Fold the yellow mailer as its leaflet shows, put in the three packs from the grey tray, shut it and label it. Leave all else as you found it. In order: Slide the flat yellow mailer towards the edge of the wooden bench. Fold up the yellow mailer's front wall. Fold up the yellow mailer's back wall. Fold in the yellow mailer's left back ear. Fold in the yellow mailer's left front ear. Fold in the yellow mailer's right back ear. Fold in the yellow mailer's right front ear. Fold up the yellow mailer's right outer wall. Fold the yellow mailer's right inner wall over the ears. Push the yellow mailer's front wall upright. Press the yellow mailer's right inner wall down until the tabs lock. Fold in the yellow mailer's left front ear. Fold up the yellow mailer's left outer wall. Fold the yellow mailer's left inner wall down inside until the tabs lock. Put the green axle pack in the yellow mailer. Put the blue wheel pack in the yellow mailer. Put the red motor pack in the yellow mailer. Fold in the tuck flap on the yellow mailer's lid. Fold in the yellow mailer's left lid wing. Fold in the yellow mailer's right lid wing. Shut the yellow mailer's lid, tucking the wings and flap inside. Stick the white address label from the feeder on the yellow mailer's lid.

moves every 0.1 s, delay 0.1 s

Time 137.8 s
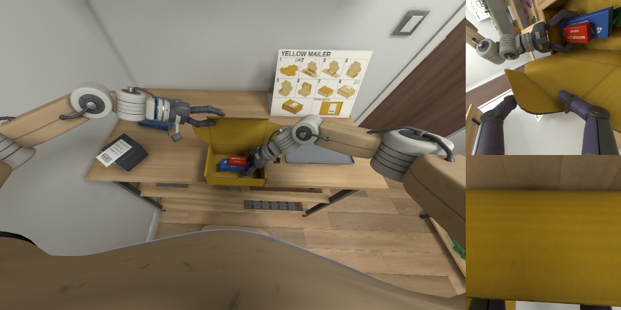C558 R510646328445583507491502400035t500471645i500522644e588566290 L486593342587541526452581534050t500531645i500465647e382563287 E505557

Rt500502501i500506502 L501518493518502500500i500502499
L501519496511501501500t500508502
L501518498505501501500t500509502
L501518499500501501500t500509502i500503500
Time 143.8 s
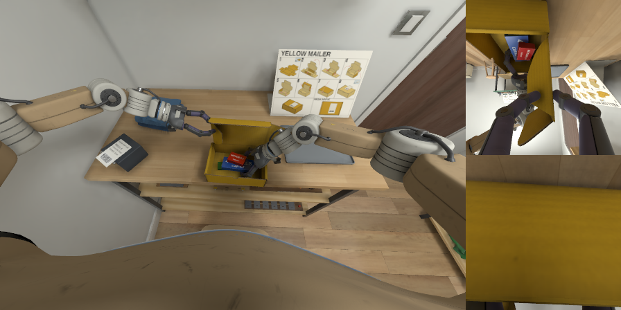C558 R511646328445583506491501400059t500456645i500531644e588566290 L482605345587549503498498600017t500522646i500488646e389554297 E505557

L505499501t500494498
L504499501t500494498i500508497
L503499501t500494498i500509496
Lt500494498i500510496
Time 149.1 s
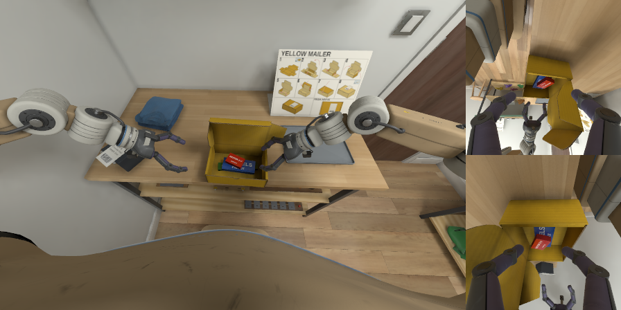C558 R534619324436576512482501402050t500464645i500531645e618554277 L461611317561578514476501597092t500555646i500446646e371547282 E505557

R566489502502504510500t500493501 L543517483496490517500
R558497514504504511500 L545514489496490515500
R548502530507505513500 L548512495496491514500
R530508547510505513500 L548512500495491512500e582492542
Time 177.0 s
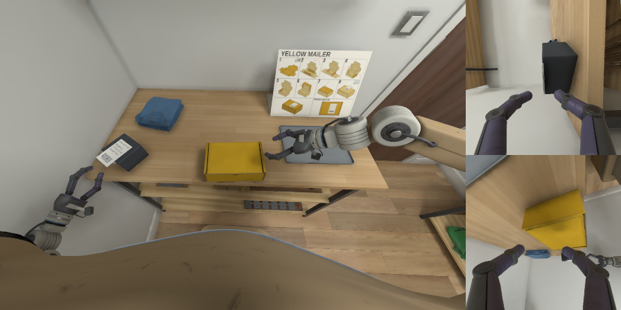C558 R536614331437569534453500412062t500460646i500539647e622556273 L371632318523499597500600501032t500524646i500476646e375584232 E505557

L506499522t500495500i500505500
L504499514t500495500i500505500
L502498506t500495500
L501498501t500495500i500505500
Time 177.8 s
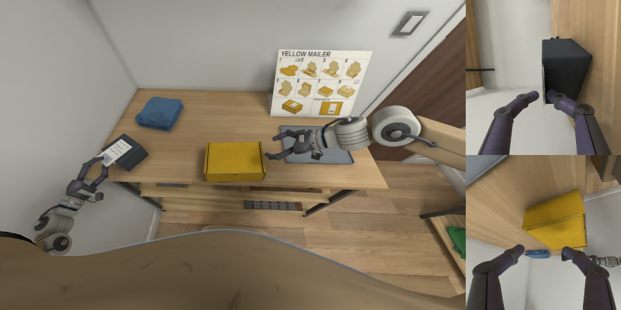C558 R536614331437569534453500412062t500460646i500539647e622556272 L373632326523499597500600500009t500512646i500487647e375584235 E505557

Lt500495500i500505500
Lt500495500i500505500
Li500505500
Lt500499499i500502499
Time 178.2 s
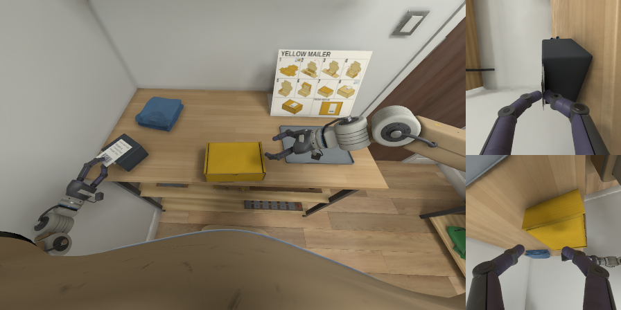C558 R536614331437569534453500412062t500460646i500539647e622556272 L373632326523500597500600500000t500506646i500491647e375584235 E505557

Lt500492496i500513494
L501495498t500484491i500523487
L500492496t500479488i500529482
L499485491
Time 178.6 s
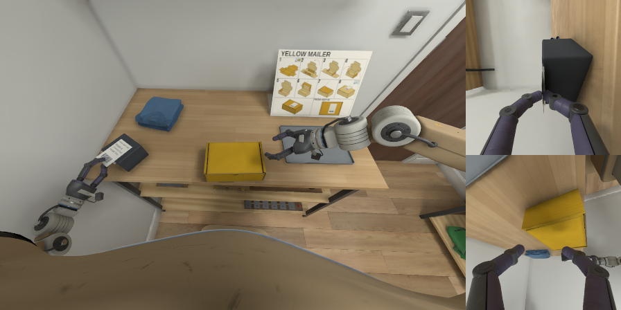C558 R536614331437569534453500412062t500460646i500539647e622556272 L373631326523499597500600501000t500505645i500493646e374582234 E505557

L498477486i500529482
L497468482
L496465480
L498475486
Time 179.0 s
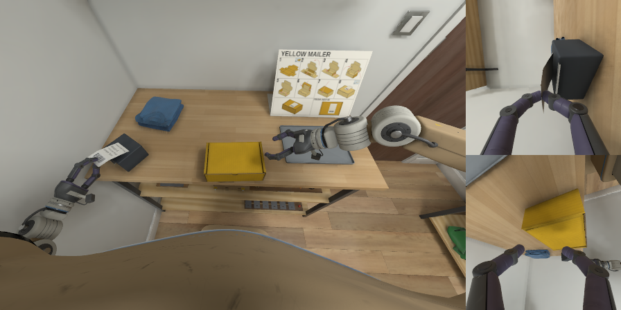C558 R536614331437569534453500412062t500460646i500539647e622556273 L372621320522500597500600500000t500504645i500493646e366570231 E505557

L500489494
hold
hold
hold
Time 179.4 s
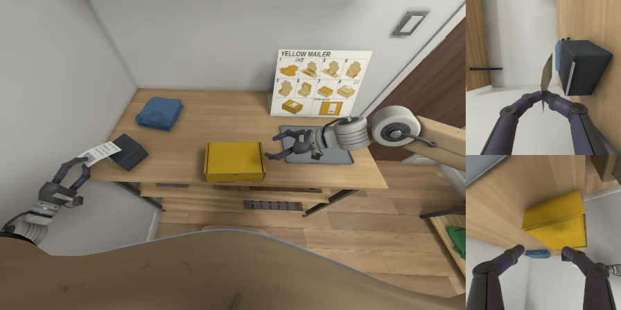C558 R536614331437569534453500412062t500460646i500539647e622556273 L371617318523500597500600500000t500504645i500493646e365568231 E505557

B499496504
B496488512
B493478522
B491468531
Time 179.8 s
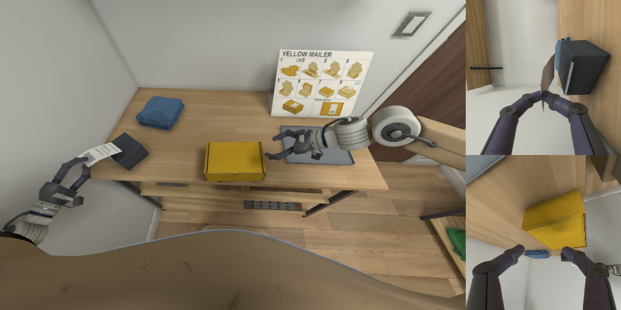C558 R536614331437570534453500412062t500460646i500539647e625556272 L372618318523500597500600500000t500504645i500493646e367567228 E505557

B490460539
B488453546
B486447552
L501498499 B485442557
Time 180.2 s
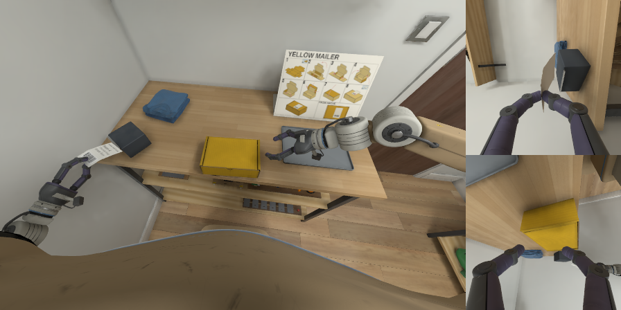C558 R536614331436569534453500412062t500460646i500539647e625556273 L372617318523500597500600500000t500504645i500493646e368567227 E505557

B484436562
B484436562
B484435563
B484435563
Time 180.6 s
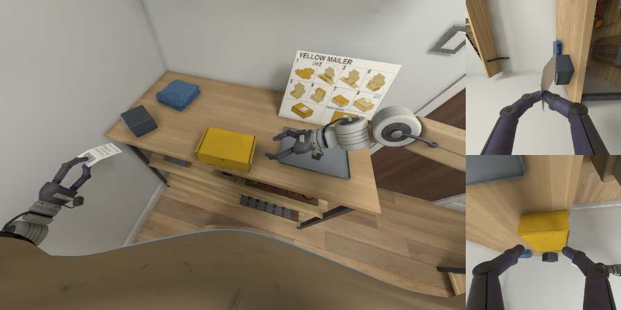C558 R536614331436569534453500412062t500460646i500539647e625556274 L372617318523499597500600500000t500504645i500493646e368567227 E505557

B484438561
B485440559
B486445554
B487452547
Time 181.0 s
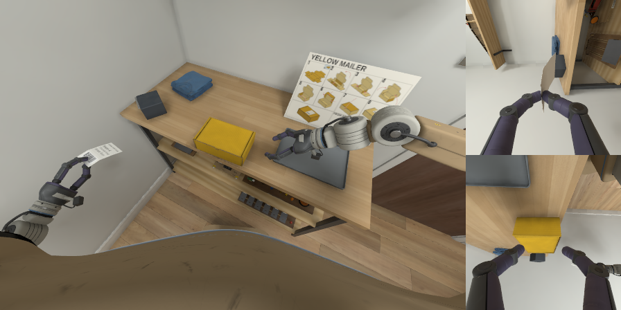C558 R536614332436569534453500412062t500460646i500539647e624556274 L371617318523499597500600501000t500504645i500493646e367568228 E505557

B489459540
B491467532
B493475524
B496486514
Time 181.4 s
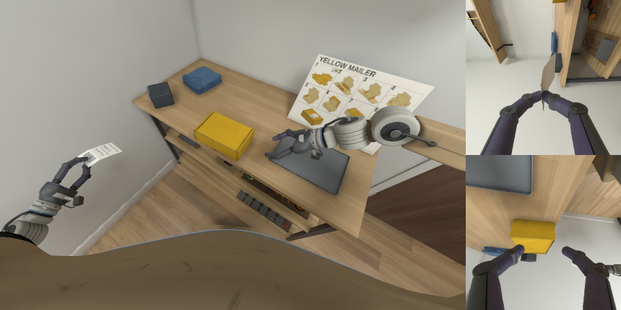C558 R536614332436569534453500412062t500460646i500539647e622556273 L371617318523500597500600500000t500504645i500493646e365568230 E505557

hold
hold
hold
hold
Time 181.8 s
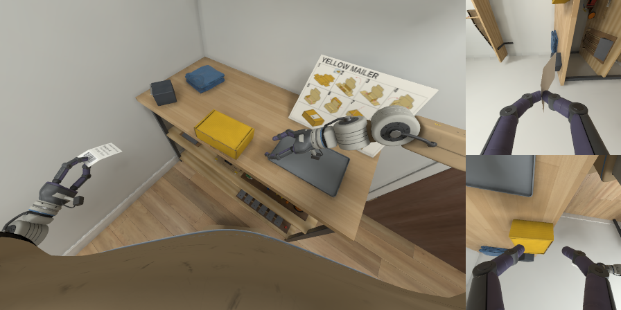C558 R536614331437569534453500412062t500460646i500539647e622556273 L371617318523500597500600500000t500504645i500493646e365568231 E505557

hold
hold
hold
hold
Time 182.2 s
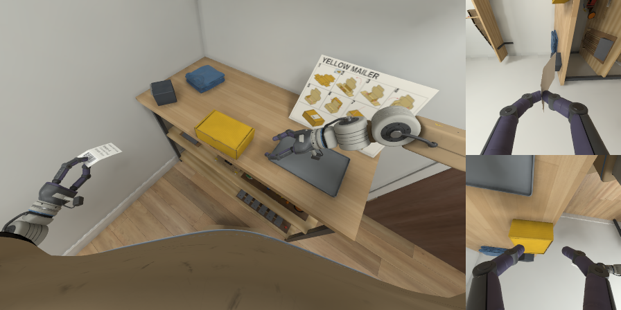C558 R536614331437569534453500412062t500460646i500539647e622556273 L371617318523500597500600500000t500504645i500493646e365568231 E505557

Rt500505500i500495500 L527496508499500501500
L553493517497500502500
Rt500505500i500495500 L566492522496499503500
Rt500505500i500495500 L567492522495500504500
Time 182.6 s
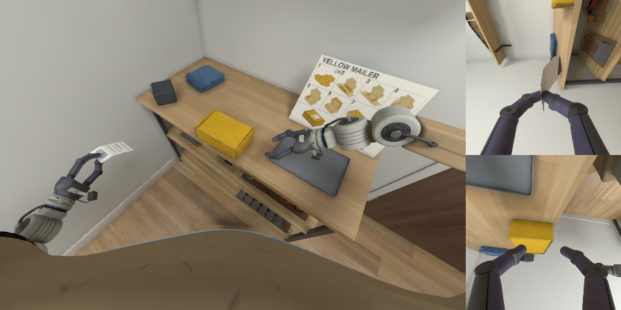C558 R536614331437569534453500412054t500465646i500535647e622556272 L388616324521503598498600497000t500504645i500493646e363565234 E505557

Rt500505500i500495500 L568492522495500503500
Rt500505500i500495500 L568491522496501503500
Rt500505500i500495500 L568492522496501503500
Rt500505500i500495500 L567492521495501503500
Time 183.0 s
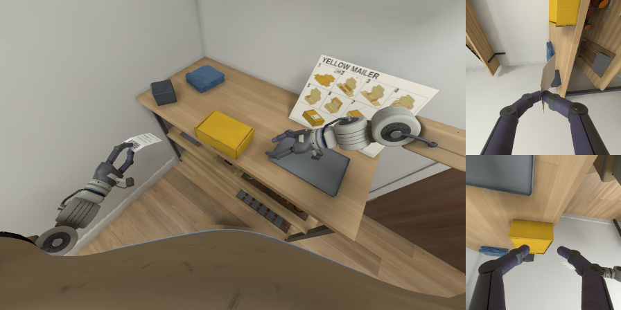C558 R536614331437569534453500412043t500471646i500530647e622556272 L415614333520510597494599491000t500504645i500493646e368574236 E505557

Rt500505500i500495500 L566493521495500503500e531542515
R499499501500501500500t500505500i500495500 L568494522496500503500
R490500515500504500500t500505500i500495500 L568495522496501503500
R480501530500507499500t500505500i500495500 L567496522495501503500
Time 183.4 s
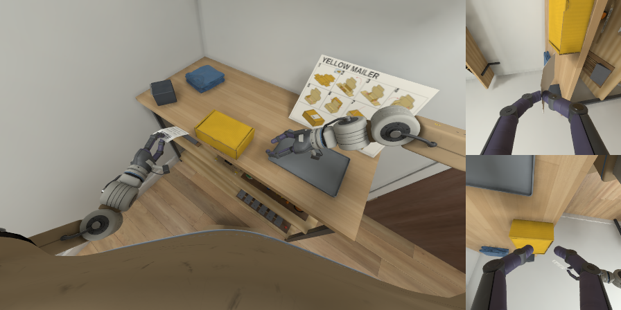C558 R534614333437569535451500413031t500477646i500524647e620557274 L441612342519516597490598486000t500504645i500493646e383592242 E505557

R474501539499510499500t500505500i500495500 L567497523495500503500
R473501540499511499500t500505500i500495500 L566497523496500503500e569529529
R474501539500511499500t500505500i500495500 L565496521496500503500e569519530
R474501538500510499500t500505500i500495500 L564497520495500503500e568511529
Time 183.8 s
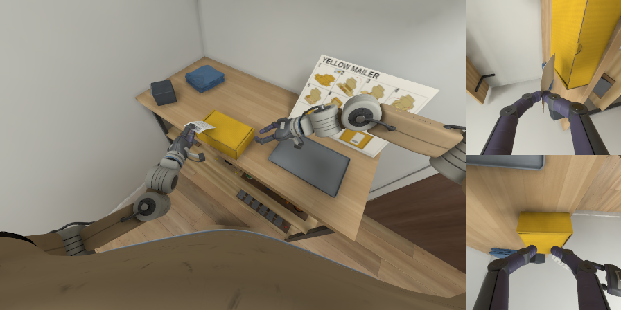C558 R524616350443571542440499420019t500483646i500519647e606558285 L468612351518523596486597480000t500504645i500493646e411605253 E505557

R473500539500510499500t500505500i500495500 L562504519495500503500e565504526
R475500537500510499500t500505500i500495500 L552511516496500502500
R483500524500507499500t500505500i500495500 L532509510498500501500
R493499509t500505500i500495500 L511503503
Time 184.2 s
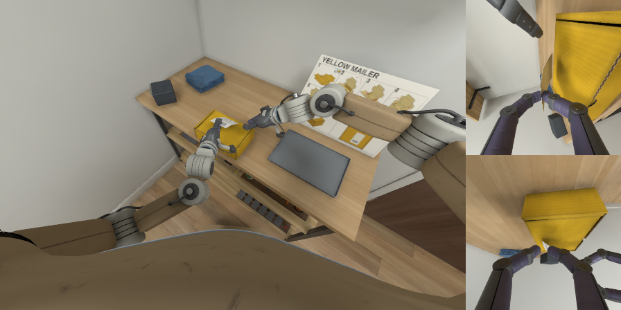C558 R515617364449572548431499428007t500489646i500513647e590558292 L489615358517528595482595475000t500504645i500493646e433605260 E505557

Rt500505500i500495500
Rt500505500i500495500
Ri500494500
R500499499t500502499i500496498 L499500499
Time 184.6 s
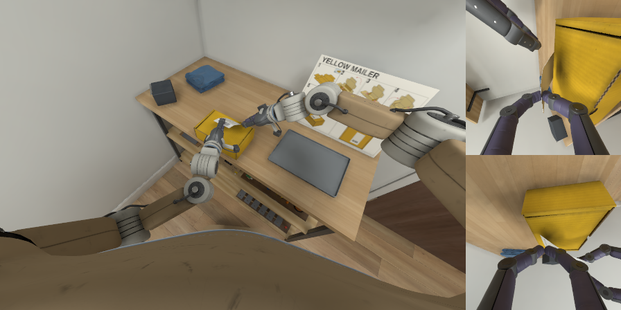C558 R514617364450572548430500428000t500494646i500508647e589558293 L490615358517528594482595475000t500504645i500493646e433605260 E505557

R496499501t500510495i500484492 L499502499
R489500505t500505498i500492497 L498507500500502500500
R483501508t500504499i500494498 L497510500498502500500
R480503509t500503499i500495498 L497512498496502502500
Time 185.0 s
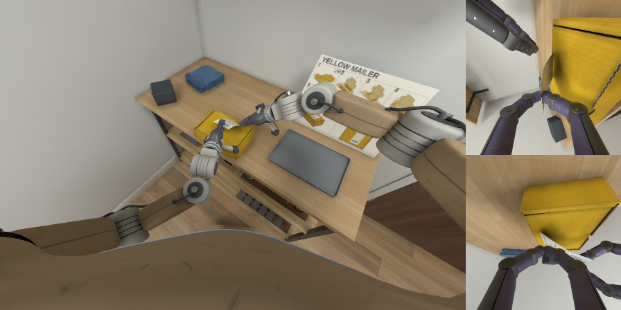C558 R511617367450572548430499428000t500495646i500507647e585558294 L489618358518529594482595474000t500504645i500493646e431605260 E505557

R481503509 L498511497493501504500
R482502508 L498509497489500507500
R483504505i500495498 L499507498485499510500
R486509500t500503498 L500506498482500512500
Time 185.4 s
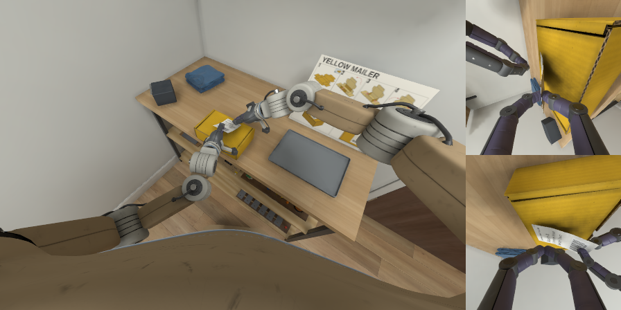C558 R503619370450572548430499428000t500494646i500507647e575558296 L489623358515544589473588461000t500504645i500493646e434605262 E505557

R490514496 L500505499480500514500
R494515494 L501503500479500514500
R497513494t500503499 L502501500484500511500
R498512495i500496498 L502499499491500506500
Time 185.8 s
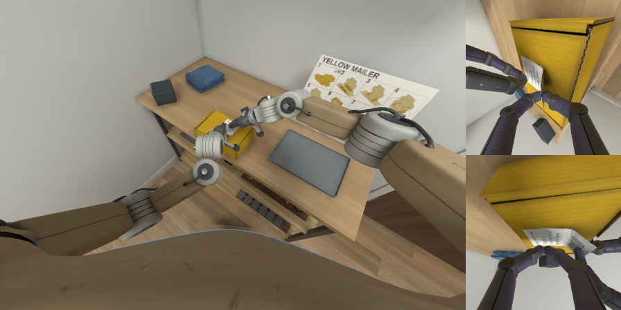C558 R500626369450572548430499428000t500494646i500507647e571561295 L489625357506567574459569441000t500504645i500493646e442599272 E505557

R499510497
R499510497
R500508498t500502498
R500507497t500509495i500485492
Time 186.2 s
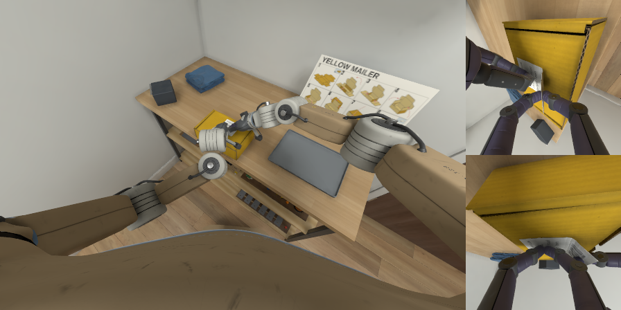C558 R500629369450571549430500429000t500495645i500508647e570563294 L489626358504569572458567439000t500504645i500493646e443598274 E505557

Rt500517491i500474485
R500506497499500499500t500520489i500470481
hold
Ri500470482
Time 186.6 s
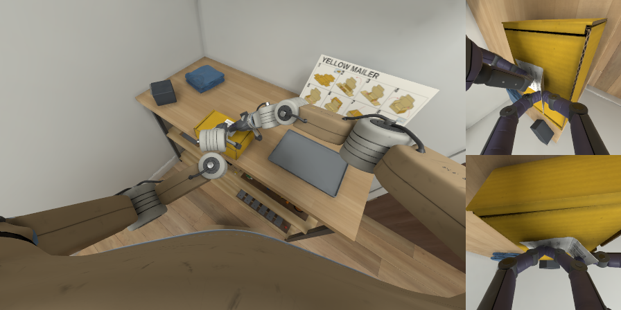C558 R500629370450571550430500429000t500496644i500507646e570563294 L489626358504569572458567439000t500504645i500494646e443598274 E505557

Rt500519490
L499497499t500490495i500516492
L500496500t500499500i500501500
L500495501t500502500i500498500
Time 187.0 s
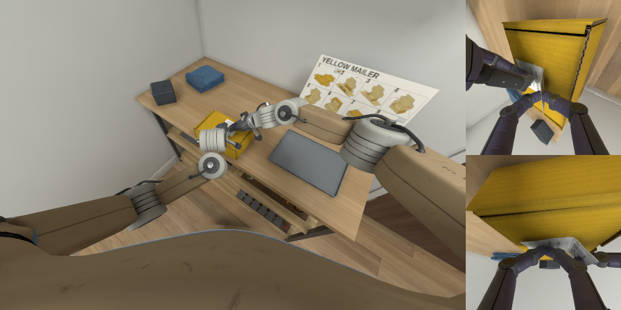C558 R500629370450571550430500429000t500496644i500507646e570563294 L489626358504569572458567439000t500505646i500493646e443598274 E505557

L500496501t500504500i500496500
L500496501t500509499i500492499
Lt500510500i500493500
L500497500t500509500
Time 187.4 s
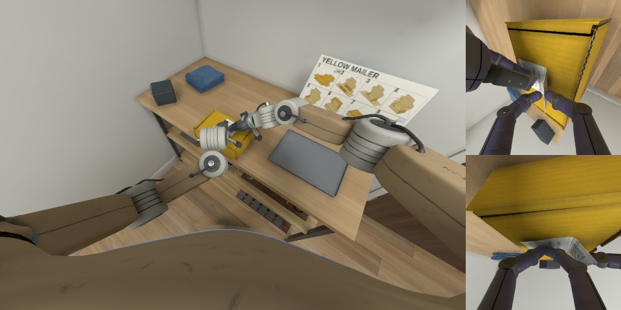C558 R500629370450571550430500429000t500496644i500507646e570563294 L489625359504569572458567439010t500514646i500487646e444598275 E505557

Lt500506500
hold
Lt500501500
hold
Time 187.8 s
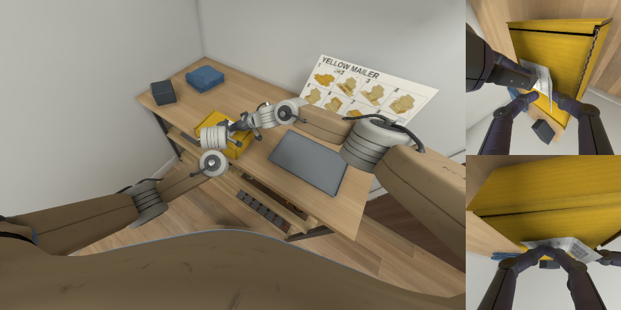C558 R500629370450571550430500429000t500496644i500507646e570563294 L489624359504569572458567439018t500519646i500485646e444597275 E505557

Lt500499500
Lt500498500
Lt500497500
hold
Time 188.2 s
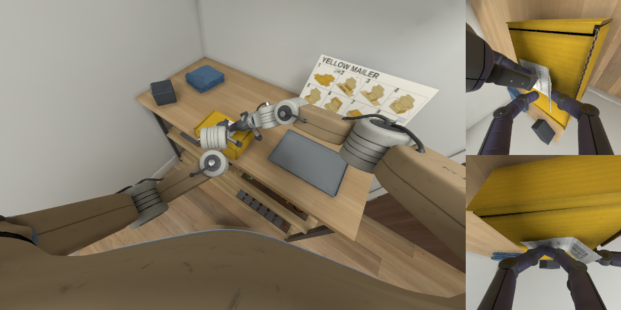C558 R500629370450571550430500429000t500496644i500507646e570563294 L489624359504569572458567439016t500518646i500485646e444597275 E505557

L498498499t500498501
hold
hold
Lt500499500
